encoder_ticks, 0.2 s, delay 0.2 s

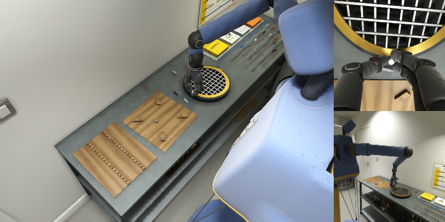R joints 93 56 -120 114 -64 -10 -33, 623 -365 57, 0 0 -100, -100 3 0, 6, tips 0 -14 176, 15 11 177, -15 17 179. Torso joints 803. Camera 45 555 1233, 40 -47 -79, -76 -65 0
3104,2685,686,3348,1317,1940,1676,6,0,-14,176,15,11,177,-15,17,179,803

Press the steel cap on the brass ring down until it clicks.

3106,2686,688,3351,1314,1941,1680,0,0,-11,175,15,10,176,-15,14,178,803
